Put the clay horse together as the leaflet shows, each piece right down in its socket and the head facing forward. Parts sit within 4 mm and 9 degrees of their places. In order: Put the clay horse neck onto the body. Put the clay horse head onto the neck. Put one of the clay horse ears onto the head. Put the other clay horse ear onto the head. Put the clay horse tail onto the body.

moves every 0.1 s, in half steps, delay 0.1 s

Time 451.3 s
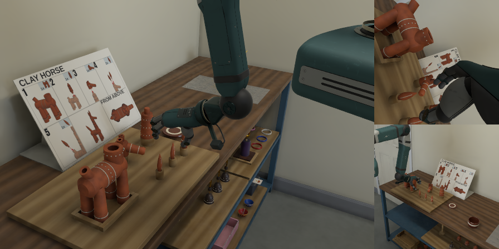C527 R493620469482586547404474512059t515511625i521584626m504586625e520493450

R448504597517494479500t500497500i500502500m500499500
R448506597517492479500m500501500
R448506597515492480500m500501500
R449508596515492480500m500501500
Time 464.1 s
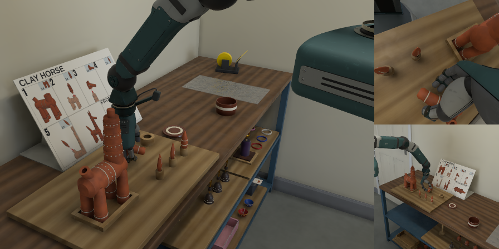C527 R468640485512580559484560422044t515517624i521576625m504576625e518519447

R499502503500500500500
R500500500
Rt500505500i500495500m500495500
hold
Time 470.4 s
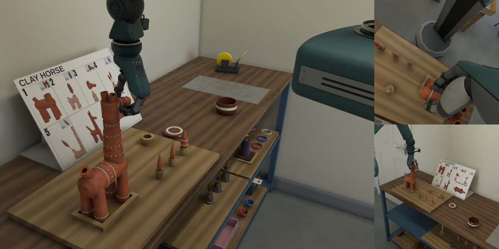C527 R466588453452579538561562450021t515527624i521562626m504563625e523459428

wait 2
Rt501507498i500495498m500498499
Rt499500500i500499500m500499500
Rt500498500i500502500m500502500
Rt500496500i500504500m500504500
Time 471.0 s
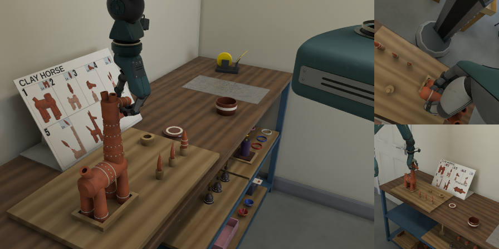C527 R466588453452579538561562450022t516525624i521562626m504563625e523459428

Rt500491500i500513500m500510500
Rm500510500
Rt500497500i500507500m500507500
Rt500501500
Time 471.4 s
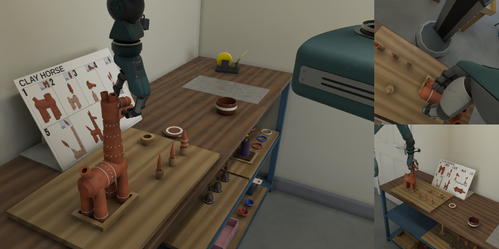C527 R466588453452579538561562450040t515518625i521573626m504572625e523459428

hold
hold
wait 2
R515476489500498500500
R531454481500502500500
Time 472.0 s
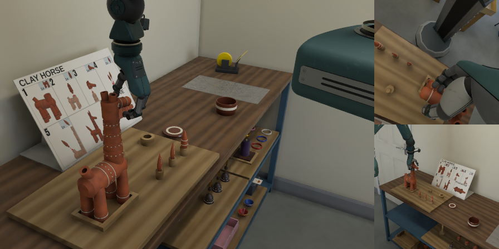C527 R467588453452579538561561450041t515519625i521575626m504575625e523459428

R545456493500524504500
R552474513502548508500t500506500i500494500m500495500
R549494535501564513500
R542508544500572513500m500495500
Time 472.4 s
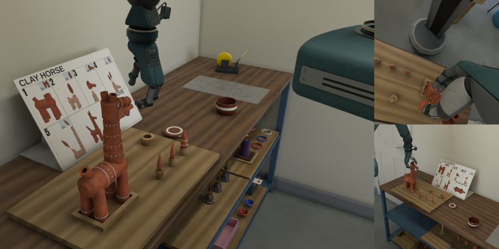C527 R477580454458576549545564438036t515521625i521572626m504572625e530450426

R537516542498576514500t500503499i500497499m500499500
R534518540498576514500t500507498i500494498m500498499
R531520539497574517500t500501500i501500500m500499500
R528524538495574518500i500502501
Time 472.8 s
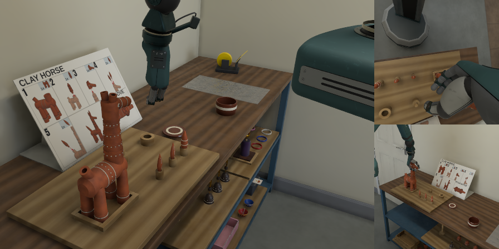C527 R485583463483574565498566425024t516528623i521565624m504569625e533449431

R523526536495574518500i500503501
R520528535493574519500
R520530533491574519500t500499500
R516532530492572521500
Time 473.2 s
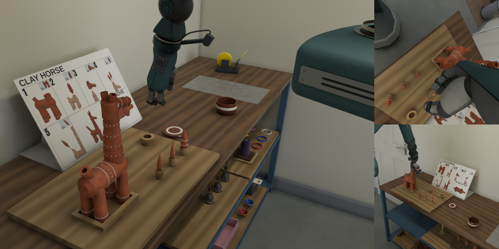C527 R491589471509577564450559437028t515526624i521568626m504569625e533452437

R513534529490572522500
R513536529489572525500
R513538527489572525500
R510538526488570526500
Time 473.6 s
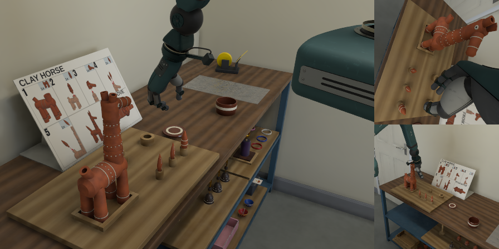C527 R495597477527584547415543470028t515525624i521568625m504568625e533457444

R509540524487570528500
R508544523487570528500
R507546521485568529500
R507546519484568532500
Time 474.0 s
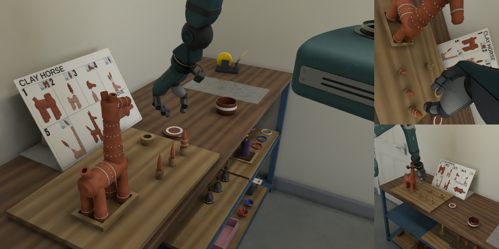C527 R497607481527593523404524516028t515525624i521568625m504568625e532464451

R508548518485568534500
R508550518483566534500
R508550518483564534500
R508550518482564537500
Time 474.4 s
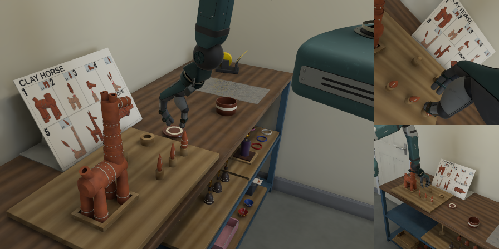C527 R497617484509600500420507559028t515525624i521568625m504568625e531475458

R510548517484560536500
R508542514484550532500
R506524508491530519500
hold
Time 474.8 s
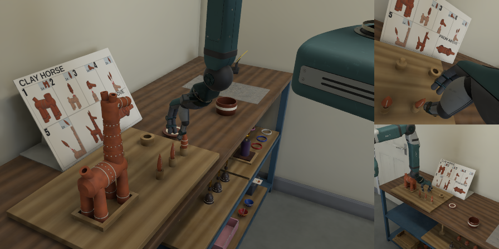C527 R498627487483598489449501586028t515525624i521568625m504568625e531487463

R503500501
R502500499500500500500
hold
R500500500
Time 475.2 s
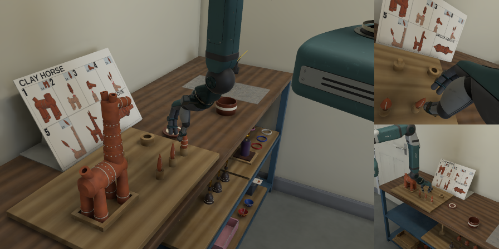C527 R498627487481598489450500587028t515525624i521568625m504568625e532489464

R498504501
R495524498500498500500
R492542497
R492548497500498500500
R492542497500498500500
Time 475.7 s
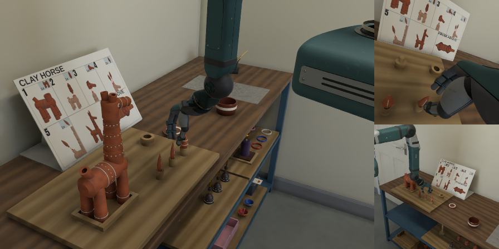C527 R497632487481598489449500586028t515525624i521568625m504568625e531493464

R494536496
R496530495500498500500
R497516497
R498504501
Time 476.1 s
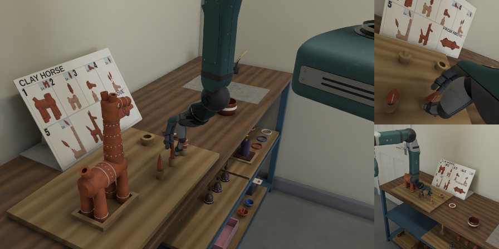C527 R496640486482598488448500586028t515525624i521568625m504568625e529501464

hold
Rt500505500i500495500m500495500
hold
Ri500494500m500495500
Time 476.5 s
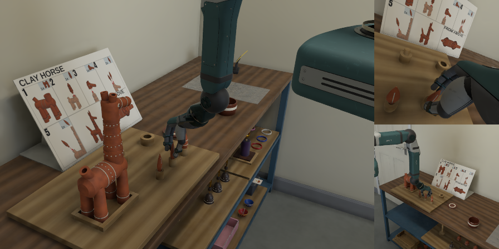C527 R495640486482598489448500585024t515527624i521566626m504566625e529502464

Rt500504500i500494500m500495500
Rt500504500i500494500m500495500
Ri500494500m500495500
Rt500504500i500494500m500495500
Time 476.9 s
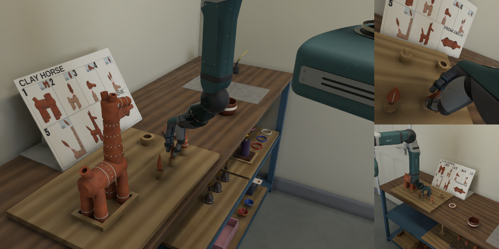C527 R495640486482598489448500585012t516532624i521559626m504560625e529502464

Rt500504500i500494500m500495500
Rt499500500i500495500m500499500
Rt500506498i500496498m501498499
Rt501513495i499493496m501496497
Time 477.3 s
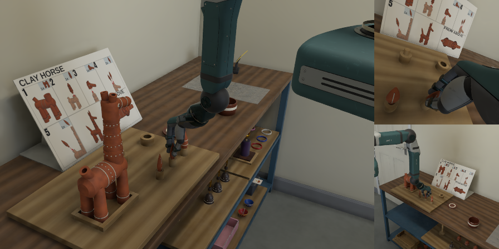C527 R495640486482598489448500585008t515532625i521554626m504557626e529502464

hold
Ri499493497
Rt501511497
Ri500492497m500495499
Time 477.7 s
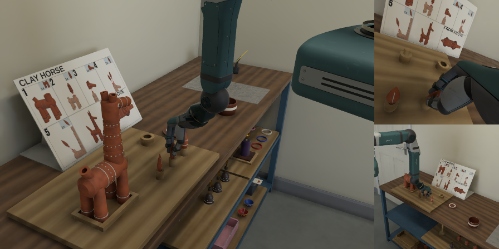C527 R495640486482598489448500585006t516535624i521554625m504557625e529502464

hold
hold
R500480500
R499456498
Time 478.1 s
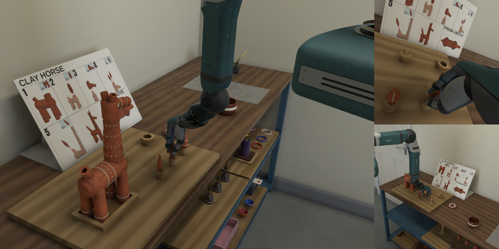C527 R496640486482598489448500585006t516535624i522554625m504557626e529502464

R497430497
R496414495499498498500
R493402494497498497500t500512496
R492396493497498497500t500514495i499491496m500495497
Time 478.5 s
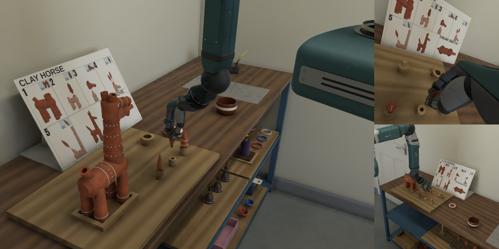C527 R495624485482598488447501585005t516535624i522554625m504556626e530489462

R490392493497498497500t500516495i498490496m500494497
R490392492497498497500i498489496
R490392492496498495500
R490394492496498495500
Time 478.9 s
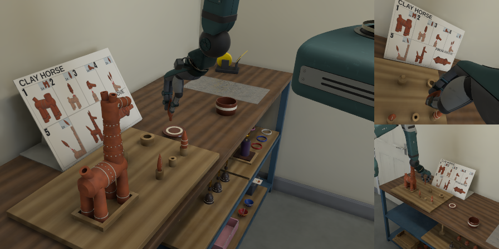C527 R493601484484598486446503584005t516535624i521554625m504556625e535467456

R486394489496496495500
R481396482496496495500
R470400472496492495500
R457406465496490495500
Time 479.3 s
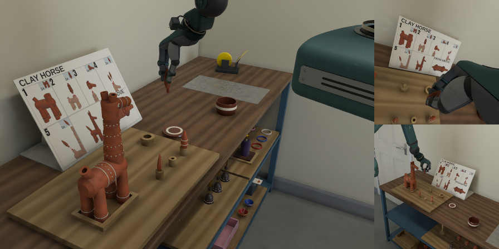C527 R490579481487598483444507583005t516535624i521554625m504556625e544448446

R446420454496486495500
R435436444496484495500
R425456433495482494500
R419472429495480494500
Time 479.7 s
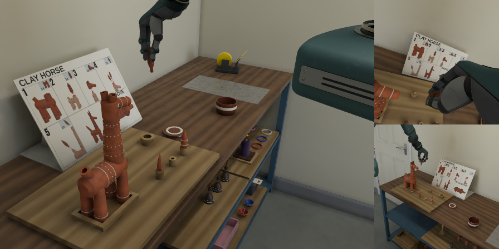C527 R479563471493597479436512576005t516535624i521554625m504556625e548438435

R415484425496480495500
R417490424497480497500
R422498426498480496500
R432510432497484495500
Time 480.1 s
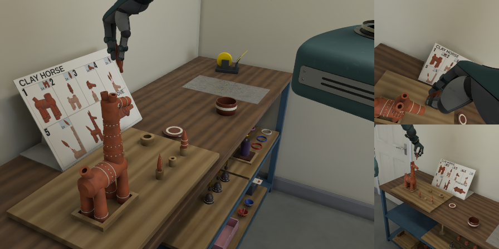C527 R462559455500597475426516565005t516535624i521554625m504556625e542440428

R458528451497490497500
R486540474
R499528489t500514495i500491496
Rt500511496i500493497m501496498
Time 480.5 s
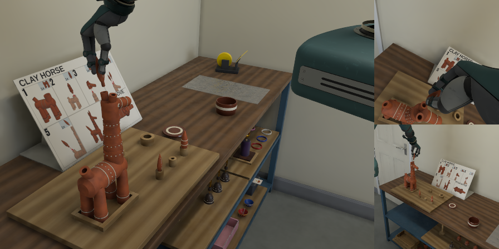C527 R455566447504597474422519560005t516535624i521554625m504556625e535445426

hold
hold
R500502500500498500500
R500506500503496501500
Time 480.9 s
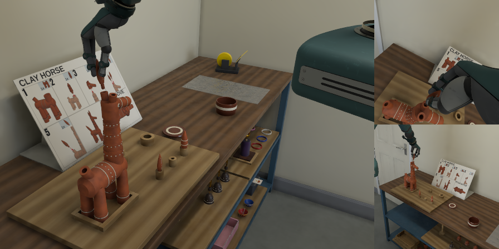C527 R455566446503597474422519560005t516535624i521554625m504557625e534446426

R502508499503496503500
R502508499
R502510499
R502510499
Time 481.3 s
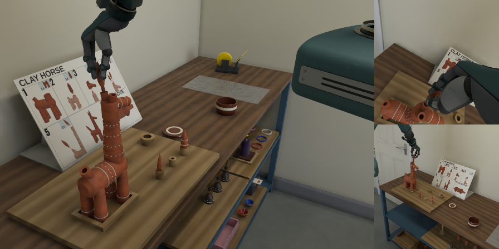C527 R455568446503597476421517558005t516535624i521554625m504557625e534446426

R502510499
R502510499
R502510499
R504510498
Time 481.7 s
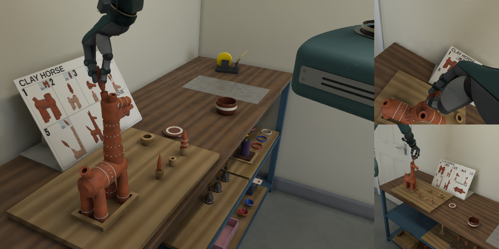C527 R455570446503597476421517558005t516535624i521554625m504557625e533447426

R502510499
R502506499
hold
Rt500513496i499492497m500495498
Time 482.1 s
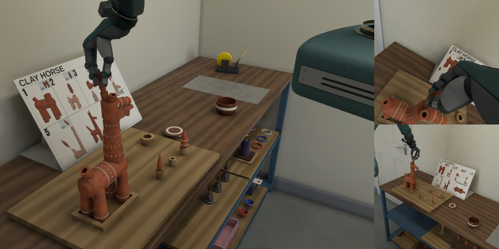C527 R455571446503597476421517558005t516535624i521554625m504557625e532448426

Rt500515495i499491496m500494497
Rt500512496i499493497m500495498
Rt500504499i500498499m500498499
Rt500499500i500501500m500501500
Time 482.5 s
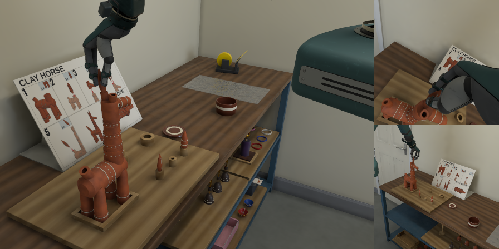C527 R455571446503597476421517558005t516535624i521554625m504556625e532448426

Rt500496500i500503500m501503500
Rt500495500i500505500m501505500
Rt500493500i500510500m500508500
Rt500497500i500508500m500505500
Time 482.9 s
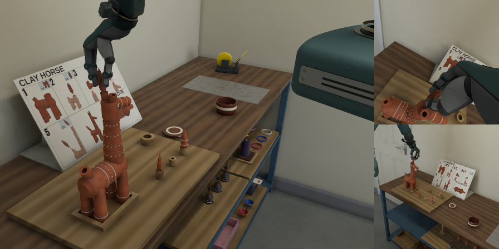C527 R455572446503597476421517558014t516531624i521558625m504561625e532448426

Rt499500500i500504500
hold
hold
R495470503
R491442509
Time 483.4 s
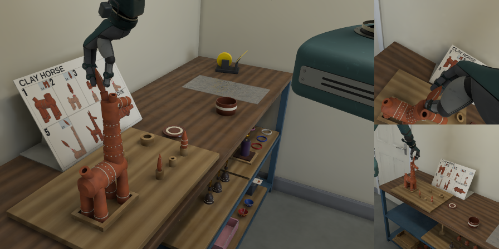C527 R455572446503597476421517558020t515529624i521564625m504564625e532448426

R497434523500504500500
R509446540501508502500t500496500i500504500m500504500
R524480562502514504500
R540514578503518505500
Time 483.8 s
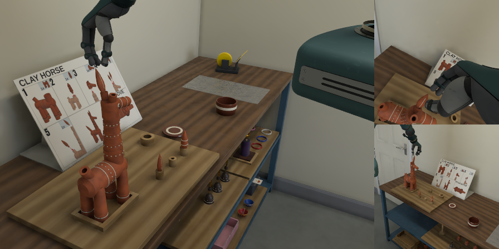C527 R455559450501597476422516561021t515529624i521565625m504565625e538443426

R549540583503520505500
R552554575503518505500
R554568559503516507500
R552580546503514507500
